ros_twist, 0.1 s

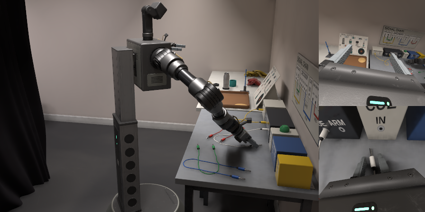R 496 -507 836, 74 -20 -65, -26 -97 0, 34. L 421 354 1272, 81 -59 -7, -59 -81 -7, 110. Base. Camera -487 -1811 1551, 30 91 -30, 95 -32 -2

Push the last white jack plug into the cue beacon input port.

right_twist: {linear: {x: -0.001, y: -0.002, z: 0.005}, angular: {x: 0.00, y: 0.00, z: 0.00}}
right_gripper: {position: 0.000}
left_twist: {linear: {x: 0.000, y: 0.000, z: 0.000}, angular: {x: 0.00, y: 0.00, z: 0.00}}
left_gripper: {position: 0.110}
cmd_vel: {linear: {x: 0.000, y: 0.000}, angular: {z: 0.00}}
